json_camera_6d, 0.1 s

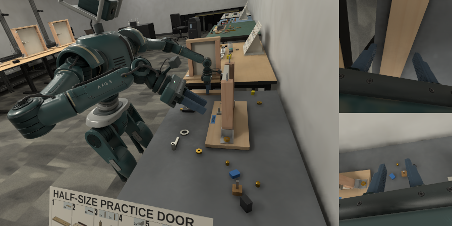R 97 -21 601, 87 48 8, -20 49 -85, 38. L 290 -169 1497, 14 87 47, -30 49 -82, 74. Base. Camera 1378, -14 -87 -48
{"right": {"position": [0.097, -0.021, 0.601], "rotation": [0.448, -0.724, -0.524, -0.197, 0.492, -0.848], "gripper": 0.038}, "left": {"position": [0.290, -0.169, 1.497], "rotation": [0.943, 0.027, -0.330, -0.301, 0.486, -0.821], "gripper": 0.074}, "base": [0.000, 0.000, 0.000]}

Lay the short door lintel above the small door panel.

{"right": {"position": [0.097, -0.021, 0.602], "rotation": [0.448, -0.724, -0.524, -0.197, 0.492, -0.848], "gripper": 0.038}, "left": {"position": [0.291, -0.157, 1.504], "rotation": [0.943, 0.027, -0.331, -0.301, 0.487, -0.820], "gripper": 0.074}, "base": [0.000, 0.000, 0.000]}
